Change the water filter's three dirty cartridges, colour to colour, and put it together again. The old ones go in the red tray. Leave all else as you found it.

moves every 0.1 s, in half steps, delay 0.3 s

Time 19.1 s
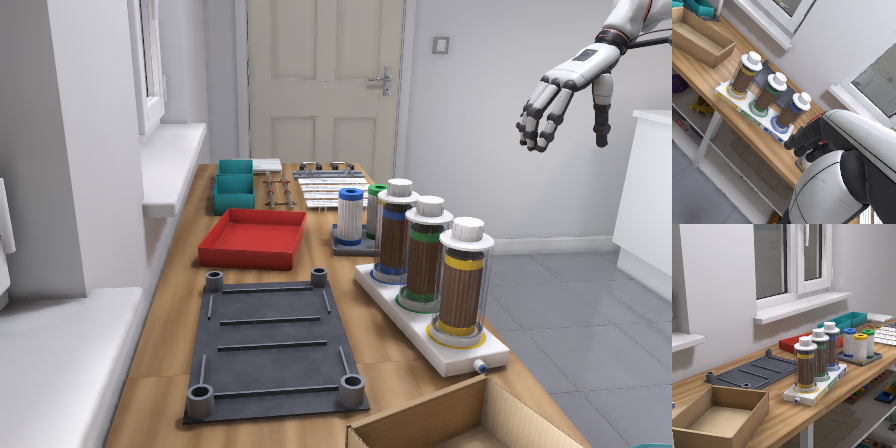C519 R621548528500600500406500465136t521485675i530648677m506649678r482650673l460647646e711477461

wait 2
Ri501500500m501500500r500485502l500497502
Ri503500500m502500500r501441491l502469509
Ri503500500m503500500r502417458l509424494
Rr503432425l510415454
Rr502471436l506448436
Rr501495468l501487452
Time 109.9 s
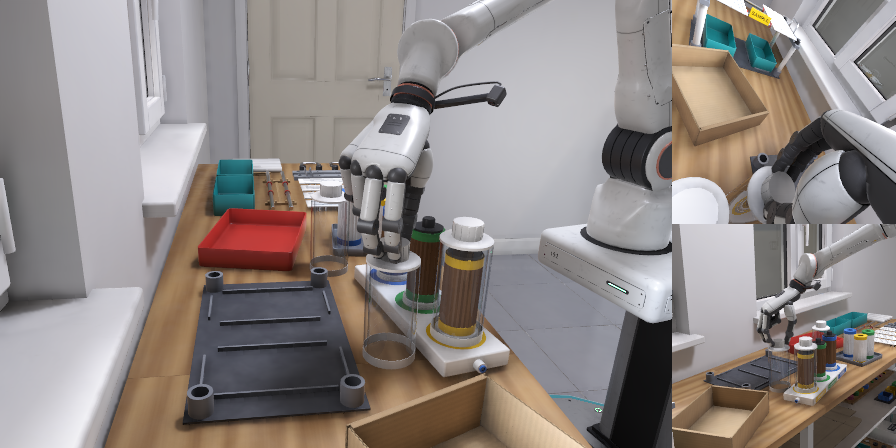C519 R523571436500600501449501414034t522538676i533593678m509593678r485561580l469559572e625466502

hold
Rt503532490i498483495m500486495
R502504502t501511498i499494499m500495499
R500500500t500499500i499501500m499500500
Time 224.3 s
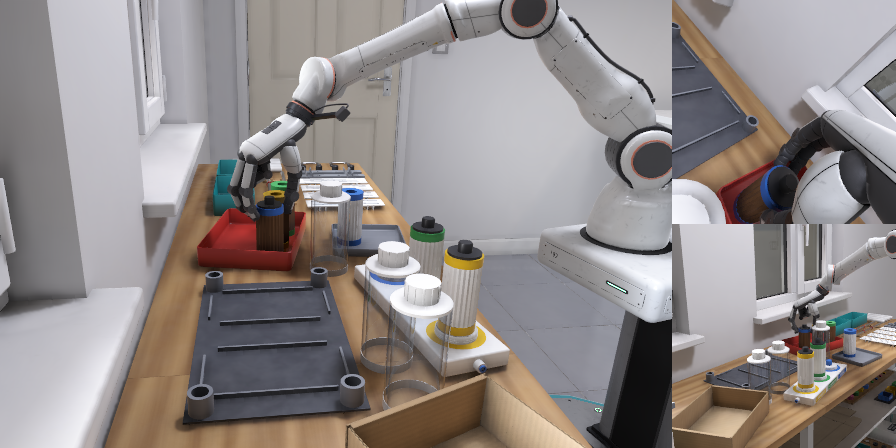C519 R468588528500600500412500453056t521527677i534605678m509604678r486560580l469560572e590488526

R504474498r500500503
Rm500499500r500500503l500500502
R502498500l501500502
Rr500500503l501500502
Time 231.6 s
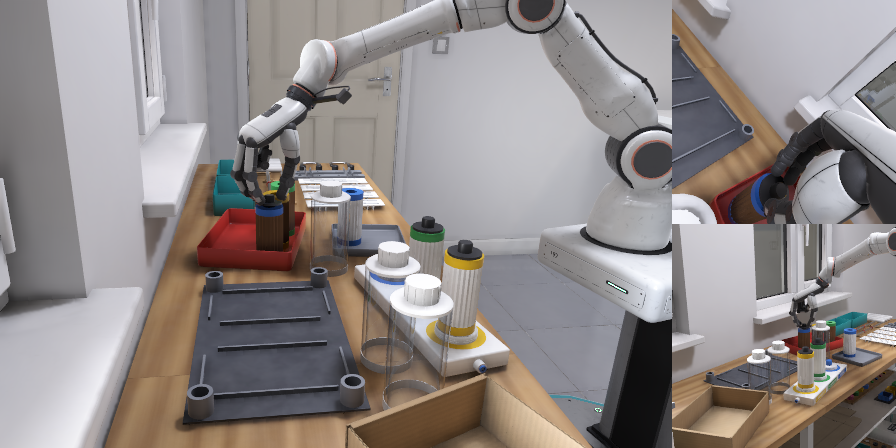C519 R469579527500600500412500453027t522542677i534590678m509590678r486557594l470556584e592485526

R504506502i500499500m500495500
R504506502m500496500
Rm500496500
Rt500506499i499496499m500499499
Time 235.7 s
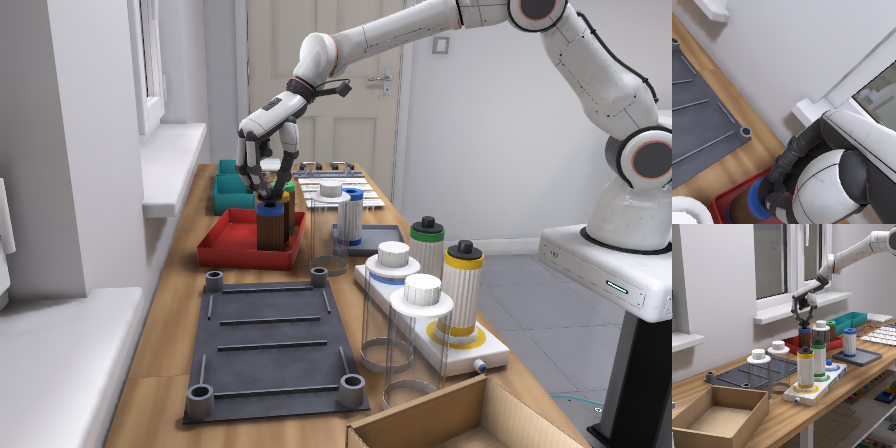C519 R469576527500600500412500453011t523548676i533580678m509580678r485561580l469559572e593485525

R573478550500510500500
R579490555500512500500t499522492i499492497m499486493
R583498555500512498500t499525491i499491497m499485493
R583498555500512498500t500528490i498490496m499484492
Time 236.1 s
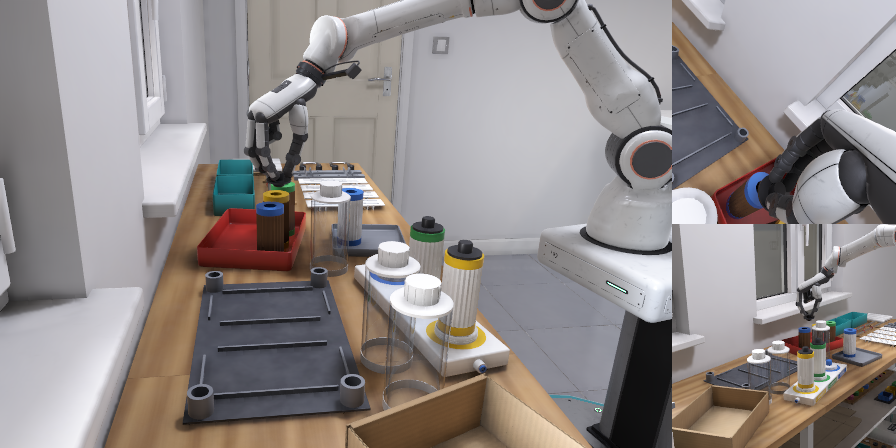C519 R475567532500600499410500456011t522548676i533580677m509580678r485561580l469559572e600479526

R583498557500512498500
R583496557502512498500m499483491
R579498553502512496500
R571502548500510496500
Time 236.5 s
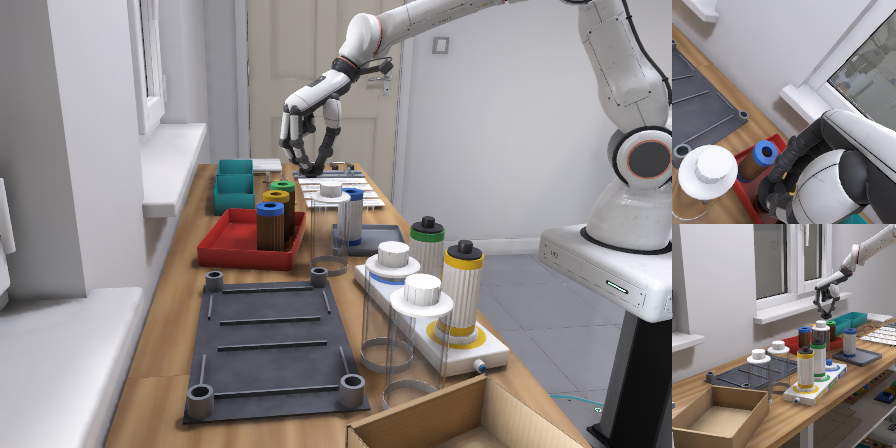C519 R492566544499600499407499464011t522548676i534580677m509580678r485561580l469559572e614471526

R551512536500506498500
R532522521502504498500
R515518509
hold
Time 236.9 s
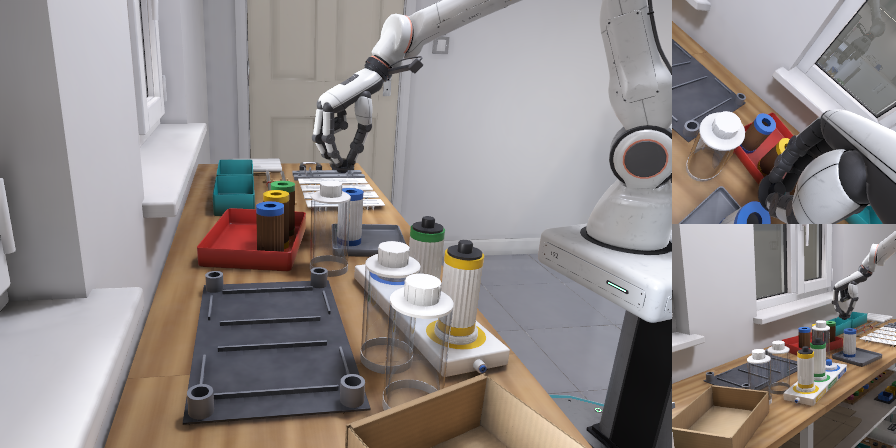C519 R508566555499600499404499473011t522548676i533580677m509580678r485561580l469559572e626466525

hold
hold
R502516498
R500534498
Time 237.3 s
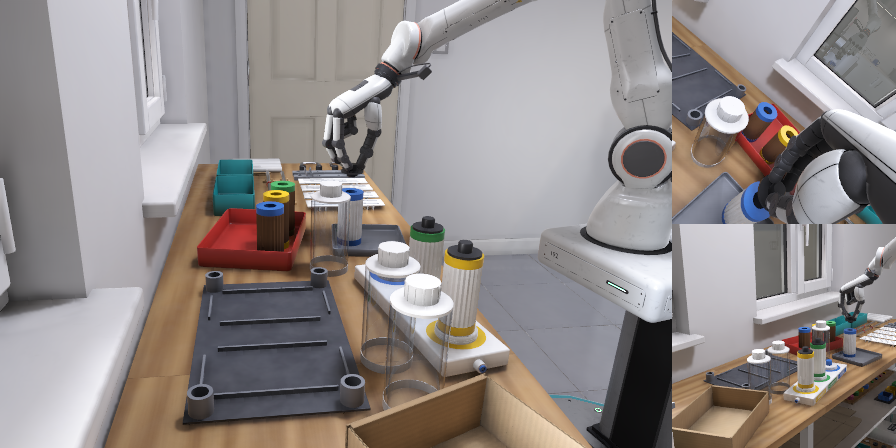C519 R513569559500600500403500475011t522548676i533580677m509580678r485561580l469559572e627466525

R500538498
R500528498
R502520498
R502514500
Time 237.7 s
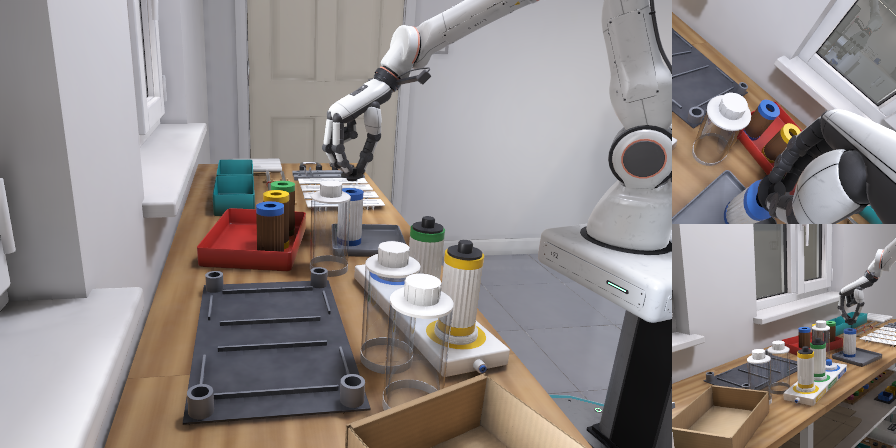C519 R512573558500600500403500474011t522548676i533580677m509580678r485561580l469559572e626466526

R502510500
R502508500t499528490i498491497m498482491
R502510500
R502514500
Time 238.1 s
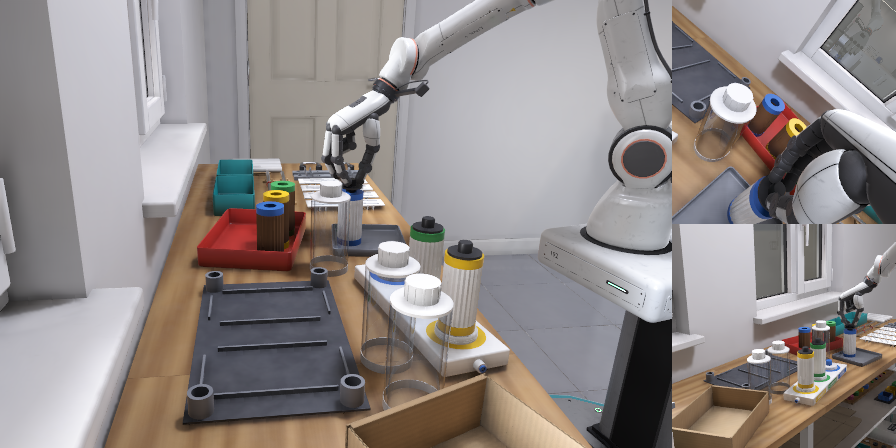C519 R512578558500600500403500474011t522548676i533580677m509580678r485561580l469559572e624467527

R502518500
R502522498
R502524498
R502524500
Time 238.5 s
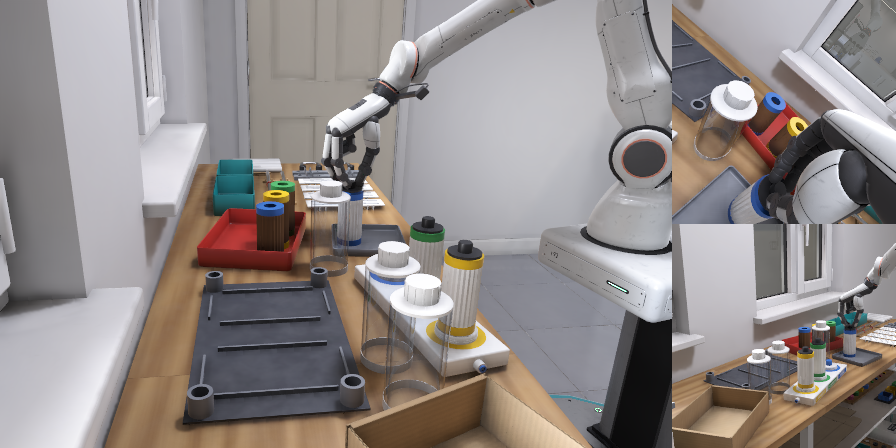C519 R512579558500600500403500475011t522548676i533580677m508580677r485561580l469559572e623467527

R502526500t503529489i498489495m500486493
R502528498
R502522498
R502516498
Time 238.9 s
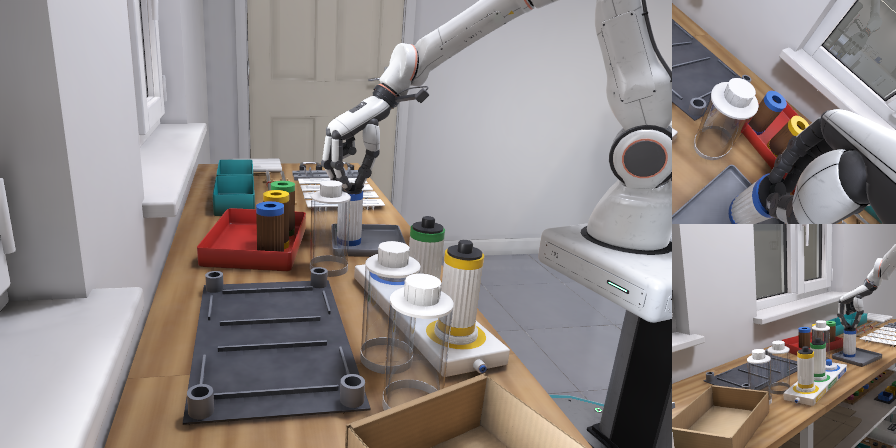C519 R512581558500600500403500475011t522548676i533580677m508580677r485561580l469559572e623468528

R502508498500500500500
R504500498
hold
R502500498
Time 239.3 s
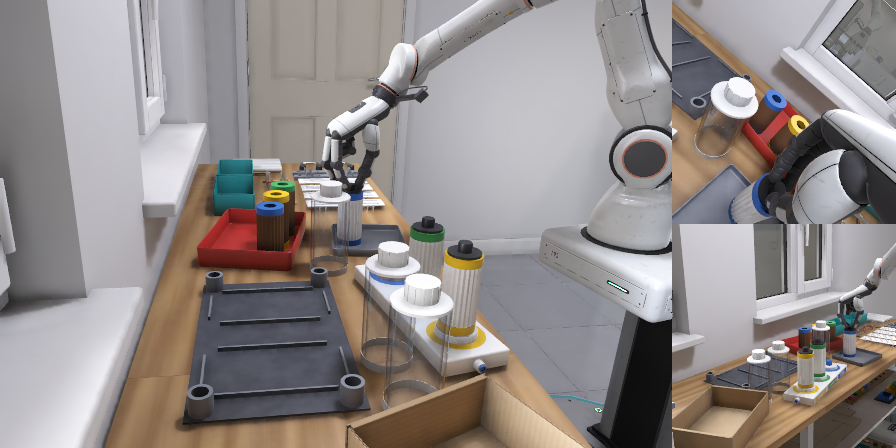C519 R512581558500600500403500475011t523548676i534580677m509580677r485561580l469559572e623468528

hold
hold
Rt501515496i499494498m499492497
Rt499500500i500499500m500499500
R502498500t500499500i500501500m500501500
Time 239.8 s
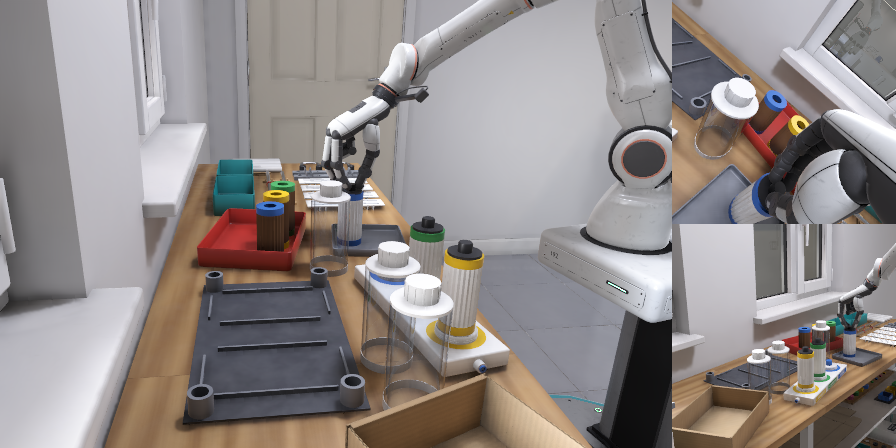C519 R512581558500600500403500475011t523548676i534580677m509580678r485561580l469559572e623468528

Rt500499500i500502500m500502500
Rt500499500i500502500m500502500
Rt500498500i500503500m500503500
Rt499491500i500510500m500513500r500499502l501498504
Rt499487500i500516500m500520499r500497509
Rt499484500i500519501m500519500r500499507l501497508
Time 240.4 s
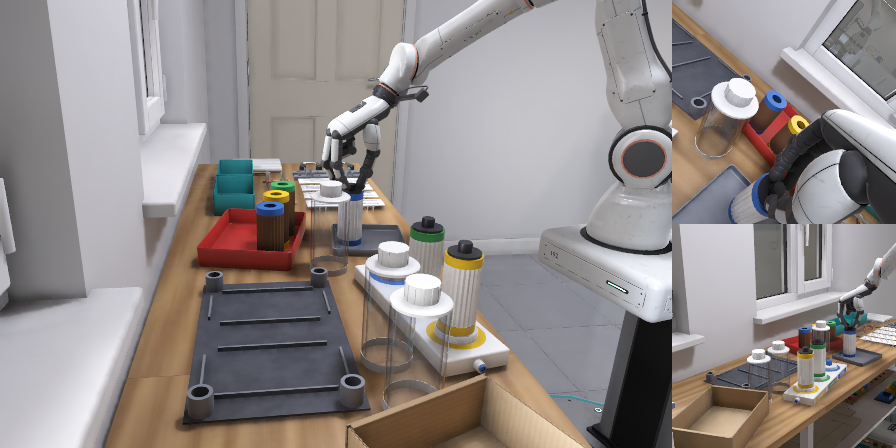C519 R512580558500600500403500475016t523545676i534583677m509583678r485561580l469559572e623468528

Rt499485500i500517501m500515500r500499504
Rt500491500r500500503l500500504
Rt500496500r500500503l501500503
Rr500500503
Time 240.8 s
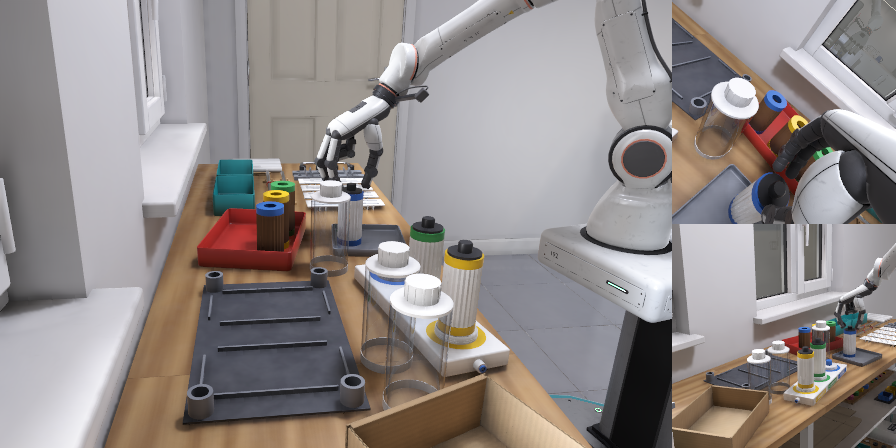C519 R512580558500600500403500475052t522530676i534602678m509604677r486559587l469556579e623468528

Rr500500503l501500502
Rl501500502
Rr500499502
hold
R502496500r500499501
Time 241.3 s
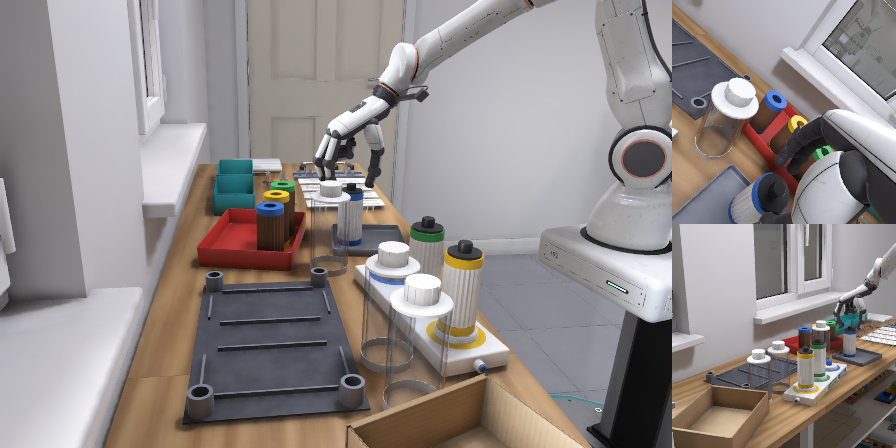C519 R512580558500600500403500475065t521523676i534609678m509610678r486558592l470556584e623468528

R502494500
R502494498
R500496498
R500498500
R500498502
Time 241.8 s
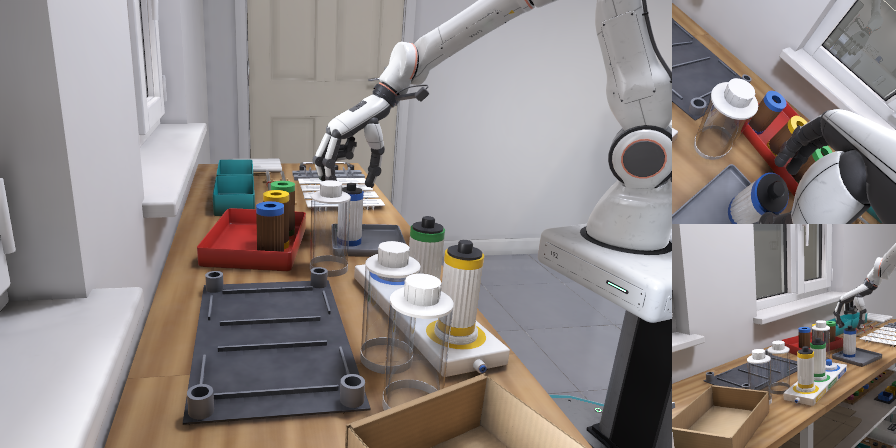C519 R512580558500600500403500475065t521523676i534609678m509610678r486557593l470555585e623468527

hold
R502498500
hold
hold
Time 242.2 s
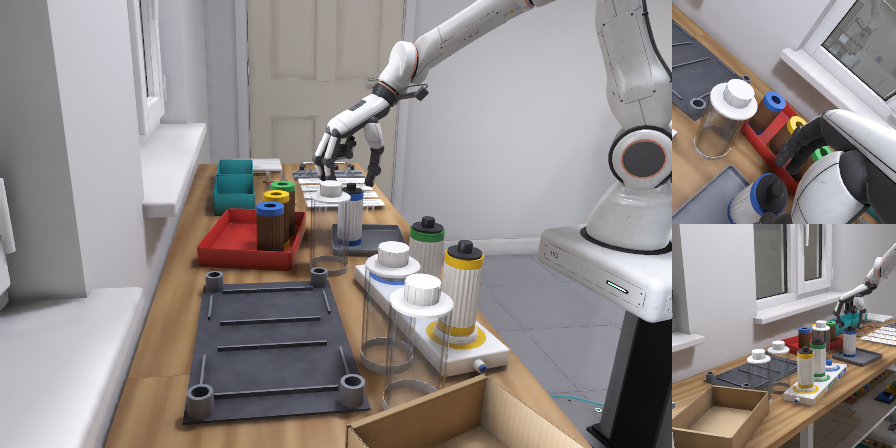C519 R512580558500600500403500475065t521523676i534609678m509610678r486557594l470555585e623468528

hold
R502502500
R502510500
R502518498
R502524498
R502526500
R500524500
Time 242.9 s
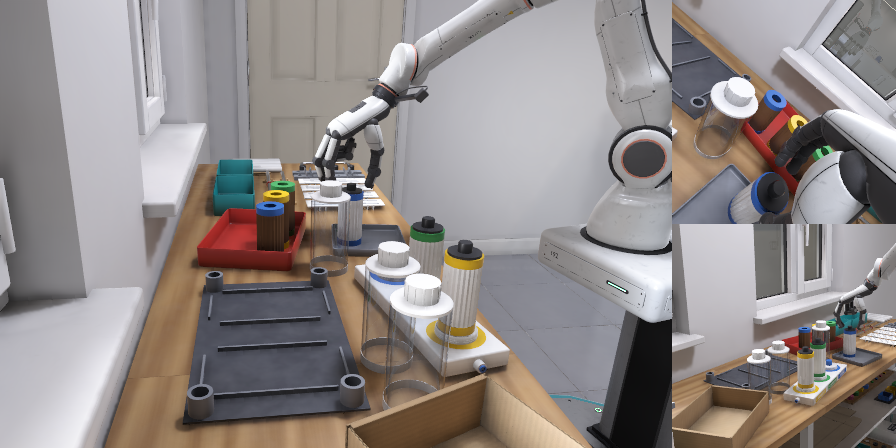C519 R512581559500600500403500475065t521523676i534609678m509610678r486557594l470555585e623468528

R502518500
R502512498
R502506500
hold
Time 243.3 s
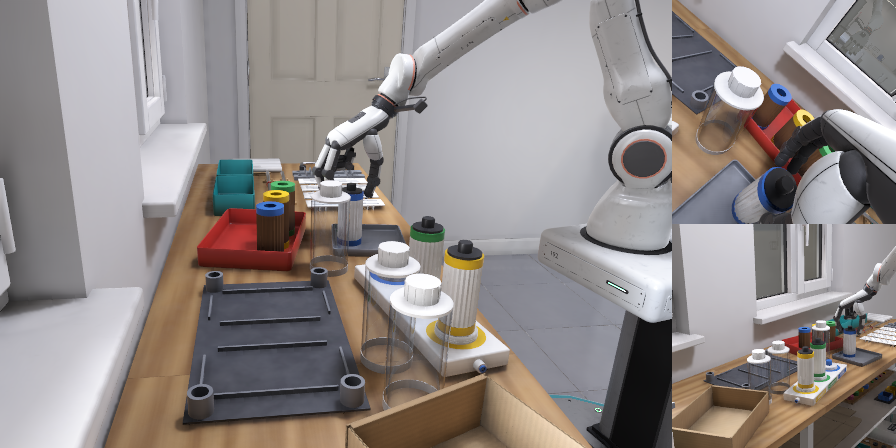C519 R512587558500600500403500475065t521523676i534609678m509610678r486557594l470555585e621469529

R502500500
hold
hold
Rt500505500i500494500m500495500
R502498498500498500500t500511500i500489500m500489500
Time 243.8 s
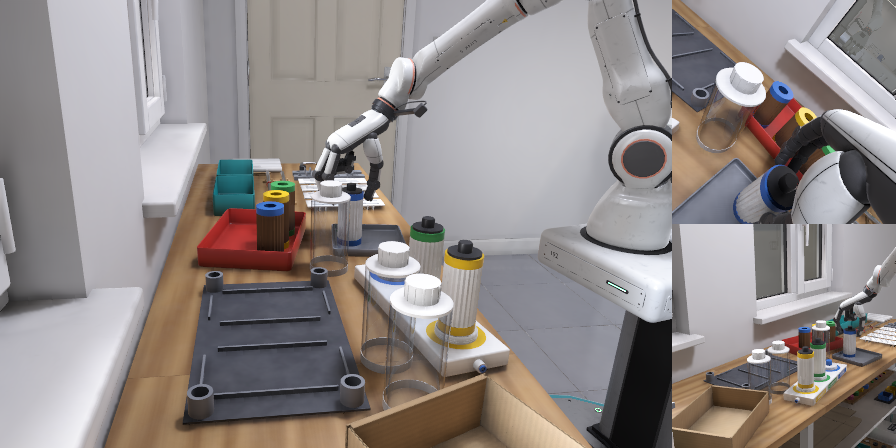C519 R512588559500600500403500475065t521523676i534609678m509610678r486557594l470555585e620469529

Rt500511500i500488500m500489500
R500498500t500505500i500488500m500489500
Ri499497499m500499499
R502500500500502500500t502518497i498494498m500495498r500500497l500501497
Rt503531492i498490496m499491496r500500496l501500496
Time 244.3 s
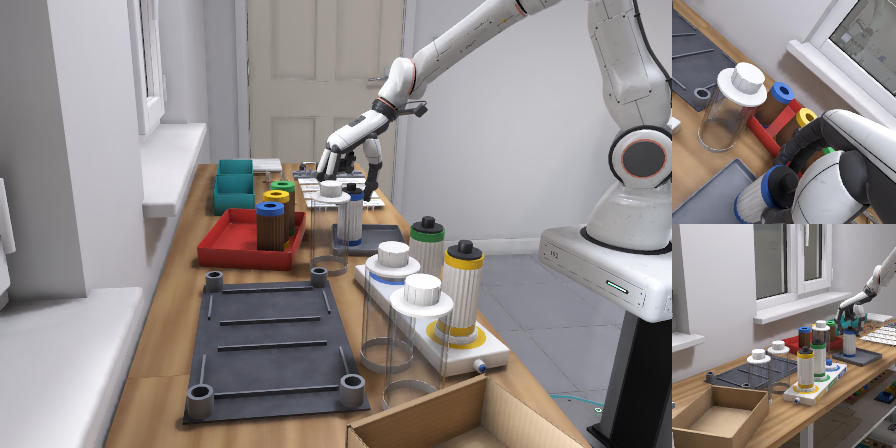C519 R512588558500600500403500474051t521529677i534601678m509602678r486557594l470555585e620469530

R502494498t503532492i498485497m499488496r500500496l501501496
R502478500t503532491i498482496m499485495r500500496l501501496
R502456500t502531492r500501496
R502430500r500501496l500501497
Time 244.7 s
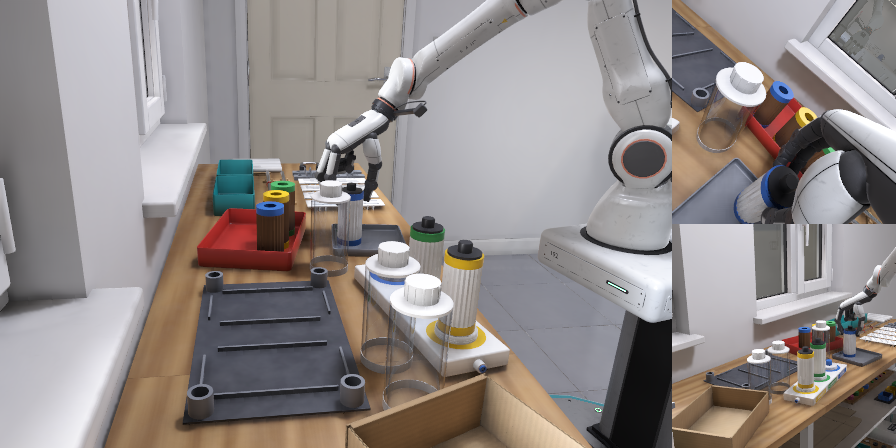C519 R512588558501600500403501475049t521531677i534601678m509601678r486557591l470556582e620469530

R500410500m500485495r500501496l500501497
R500398500
R502392498500500500500r500501496l500501497
R504390496
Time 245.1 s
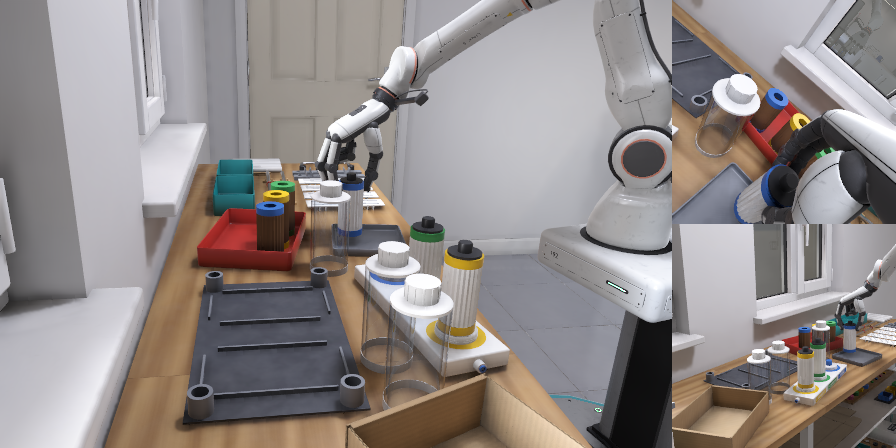C519 R512580558500600500403500475048t521531676i534601678m508600678r486558586l470557578e623468527

R505394488500496500500r499501497l500501497
R513412461500486500500
R524434430500476498500r499502499
R530456407500468498500
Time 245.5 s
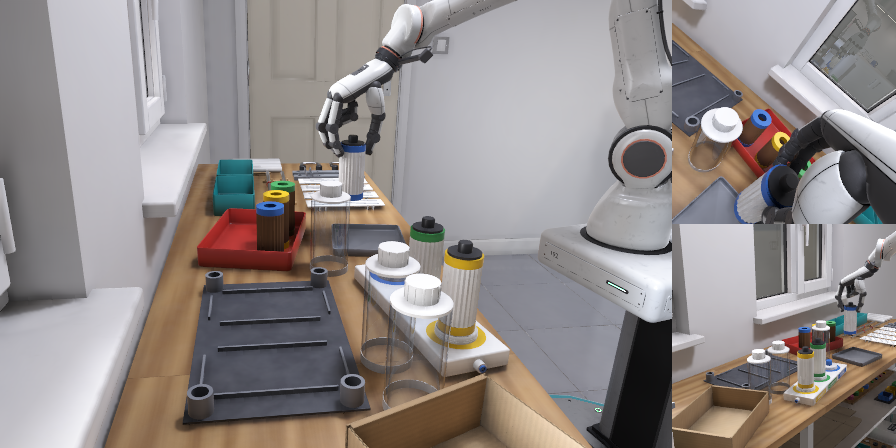C519 R512558558499600500403500475048t521531676i535601678m508600678r486559581l469559574e631465523

R531472401498464498500
R533478399498464498500
R533478399498464498500
R533478397498464500500
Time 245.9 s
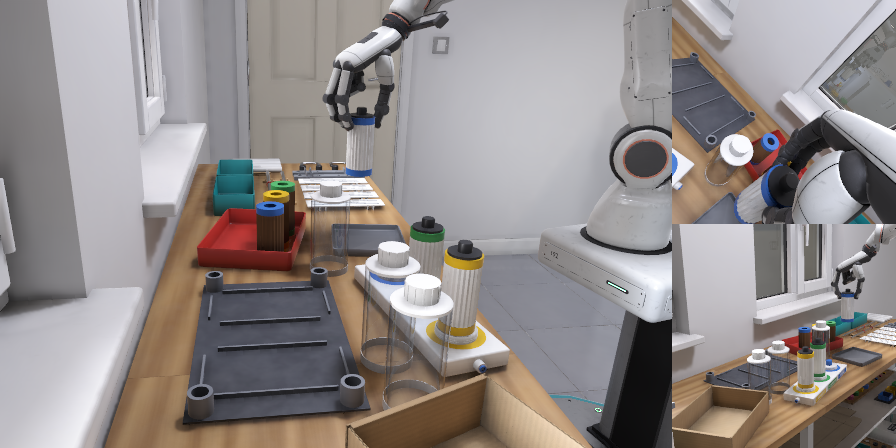C519 R517543545499600501408500460048t521531676i535601678m508600678r485560580l469559572e638463519

R533480397498464498500
R533480397496464498500
R531484401496464498500
R528514413498468498500
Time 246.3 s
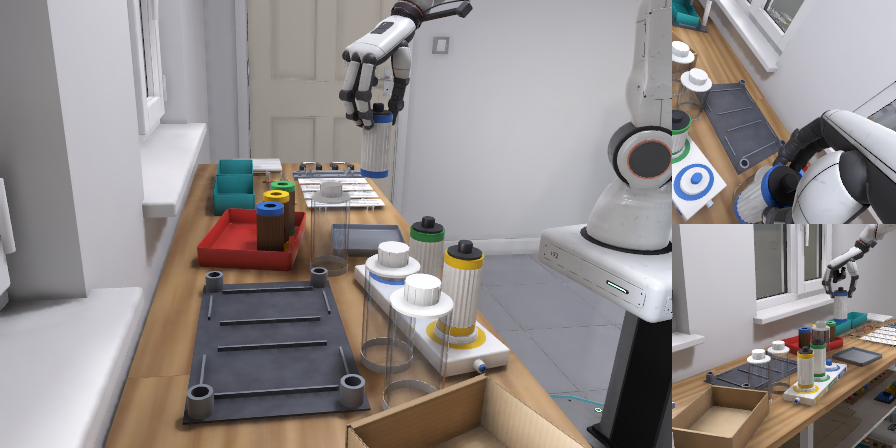C519 R523538523499600501422500437048t521531676i535601678m508600678r485560580l469559572e644462515

R524550428498476498500
R514582459496486498500
R507600483
R502604498
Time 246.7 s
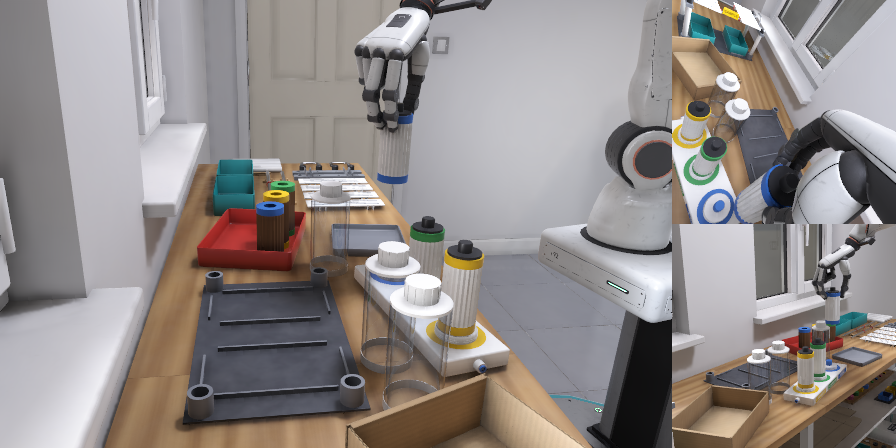C519 R530537503499600502441501419048t521531676i535601678m508600678r485561580l469559572e647462513

R500594500
R502578502
R502558502
R502530500
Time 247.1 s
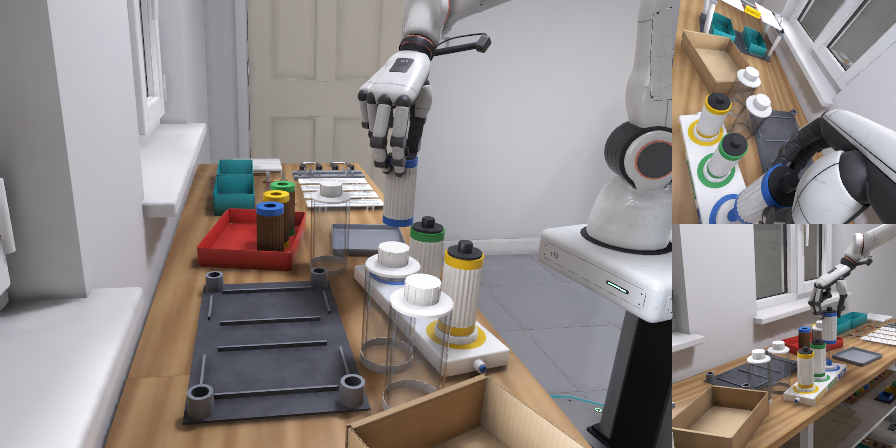C519 R532556497501600500446501416048t521531676i535601678m508600678r485561580l469559572e643462513

R502508500
hold
hold
hold
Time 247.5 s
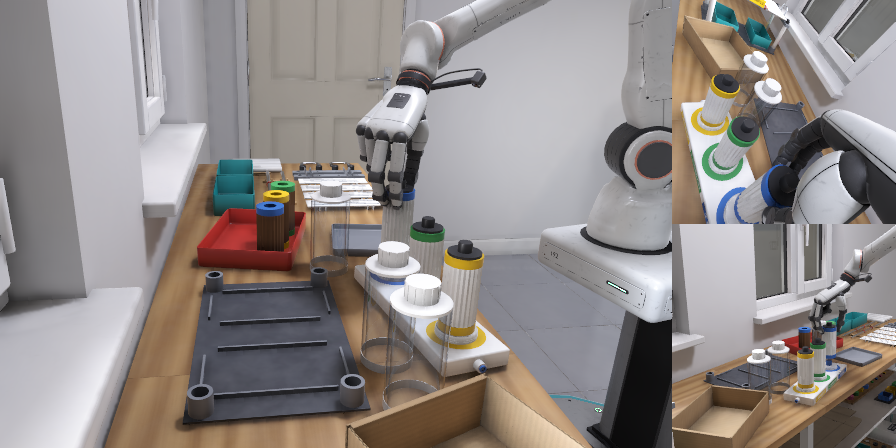C519 R532569497501600500446500416048t521531676i535601678m508600678r485561580l469559572e638463514

hold
R500498502
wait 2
R500498500
hold
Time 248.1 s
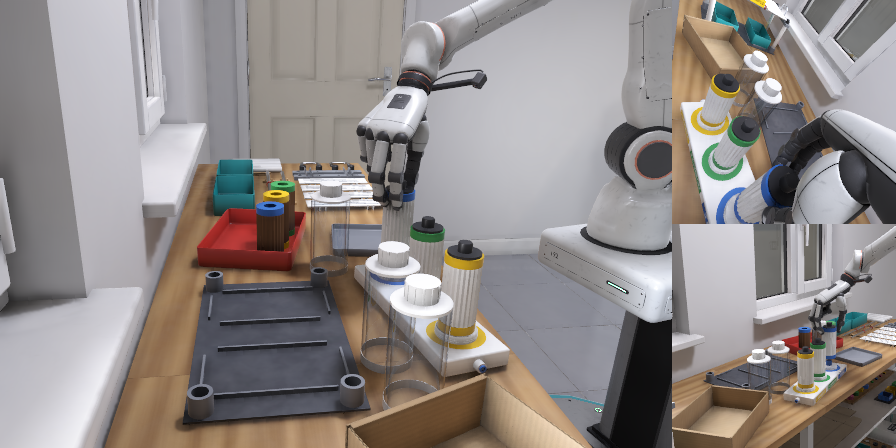C519 R532570497500600500446500416048t521531676i535601678m508600678r485561580l469559572e638463514

hold
R502506502
R504516502
R504522502
R502522500
R500520500500500502500
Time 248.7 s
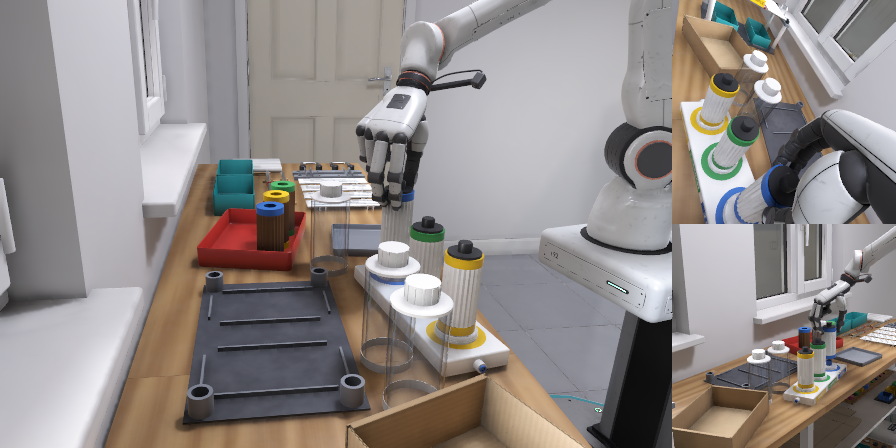C519 R531570497500600500446500416048t521531676i535601678m508600678r485561580l469559572e638463514

R502520500
R502520500
R500518500
hold
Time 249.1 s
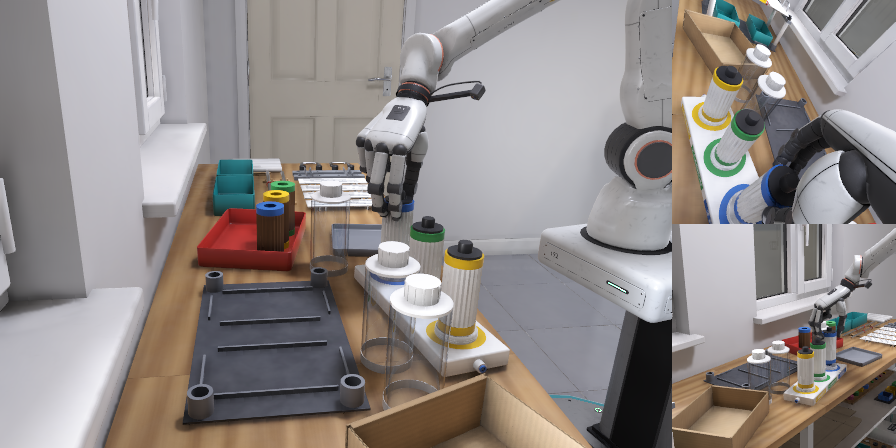C519 R531575497500600500446500416048t521531676i535601678m508600678r485561580l469559572e636463514

R502502502
hold
hold
R502500500t502516497i498491498m500492498
